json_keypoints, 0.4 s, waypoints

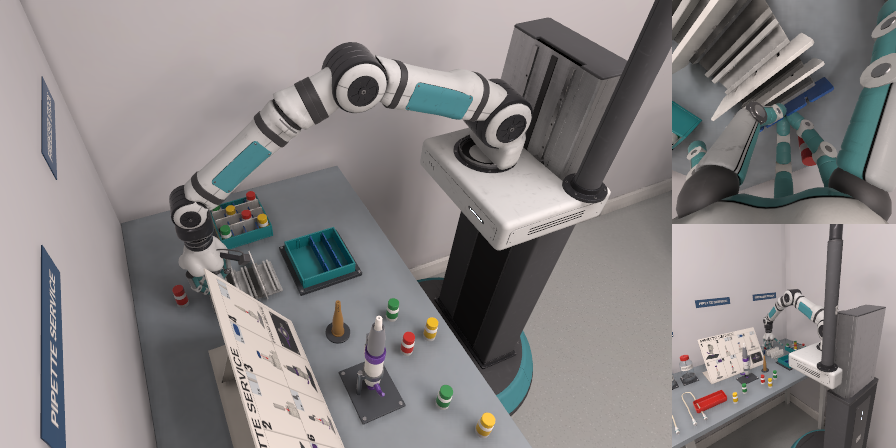R 727 -59 42, 0 0 -100, 100 0 0, 4, tips 0 -9 147, 112 -36 129, 7 8 148, -7 8 148, -113 -37 129. Base. Camera 730 696 947, -27 -65 -71, -92 39 0
{"arm": {"points": [727.0, -59.7, 161.6, 714.8, -59.5, 41.6, 738.9, -59.4, 41.6], "thumb": [0.0, -9.1, 146.9], "index": [112.3, -36.3, 129.1], "middle": [6.9, 7.9, 147.8], "ring": [-6.8, 8.0, 147.8], "little": [-112.9, -36.7, 129.0]}, "base": [0.0, 0.0, 0.000]}

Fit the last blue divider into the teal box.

{"arm": {"points": [727.0, -59.8, 169.0, 716.8, -59.6, 49.0, 737.0, -59.6, 49.0], "thumb": [0.0, -1.1, 141.5], "index": [107.8, -34.8, 133.2], "middle": [0.6, 1.0, 142.1], "ring": [-0.9, 0.9, 141.6], "little": [-107.0, -34.6, 133.9]}, "base": [-0.1, 0.0, 0.000]}
